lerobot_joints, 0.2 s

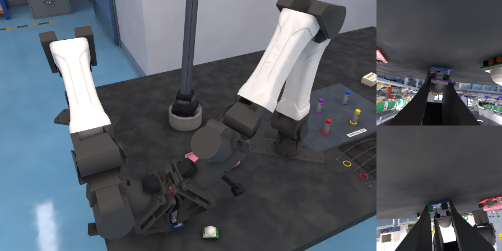R joints 36 41 79 53 42 -81, 372 43 13, -37 64 -67, -87 -50 0, 29. L joints 32 0 140 -6 71 -22, 352 74 25, 41 -63 -66, 86 51 6, 23. Camera 741 186 590, -76 -18 -62, -23 97 0
{"right_j1.pos": 35.7, "right_j2.pos": 41.0, "right_j3.pos": 79.1, "right_j4.pos": 53.4, "right_j5.pos": 42.4, "right_j6.pos": -81.3, "right_grip.pos": 39, "left_j1.pos": 31.6, "left_j2.pos": -0.5, "left_j3.pos": 140.0, "left_j4.pos": -5.5, "left_j5.pos": 71.5, "left_j6.pos": -21.6, "left_grip.pos": 31}

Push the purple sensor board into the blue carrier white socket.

{"right_j1.pos": 35.7, "right_j2.pos": 41.0, "right_j3.pos": 79.1, "right_j4.pos": 53.4, "right_j5.pos": 42.4, "right_j6.pos": -81.3, "right_grip.pos": 34, "left_j1.pos": 31.6, "left_j2.pos": -0.1, "left_j3.pos": 140.2, "left_j4.pos": -6.1, "left_j5.pos": 71.5, "left_j6.pos": -21.6, "left_grip.pos": 17}
